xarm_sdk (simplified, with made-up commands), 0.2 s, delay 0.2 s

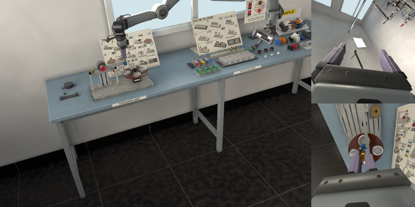R 561 -579 1051, 0 1 -100, -71 -70 0, 15. L 423 290 1199, 96 -6 28, 18 90 -40, 94. Base. Camera 2148 464 1871, -74 -39 -55, -41 91 -9
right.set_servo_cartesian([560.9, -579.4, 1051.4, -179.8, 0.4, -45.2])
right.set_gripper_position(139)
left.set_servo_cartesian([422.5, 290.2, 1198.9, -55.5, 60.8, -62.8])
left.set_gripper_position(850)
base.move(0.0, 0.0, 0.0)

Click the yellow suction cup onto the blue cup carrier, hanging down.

right.set_servo_cartesian([560.9, -580.3, 1045.1, -179.8, 0.3, -45.2])
right.set_gripper_position(0)
left.set_servo_cartesian([422.7, 290.0, 1198.9, -55.5, 60.8, -62.8])
base.move(0.2, -0.1, 0.0)
